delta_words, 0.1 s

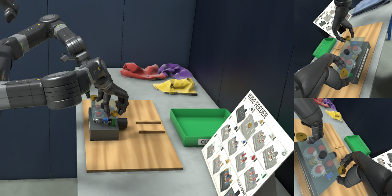R -78 640 1407, 0 100 -1, 77 0 64, 34, tips 15 22 125, 24 72 126, 6 71 125, -10 41 65, -22 40 58. L -174 641 1554, 0 100 0, -90 0 44, 34, tips 15 -22 124, 23 -71 125, 7 -71 125, -10 -41 64, -22 -40 58. Base. Camera 762, 3 38 93, 100 -8 0

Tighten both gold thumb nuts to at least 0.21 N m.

R right 1 tipaway 1 ccw 21 open 1t500500500i500500500m500500500r500500501l500500502 L right 1 up 1 near 1 ccw 22 open 1t500500500i500500500m500500500r500500502l501500502 B500500500
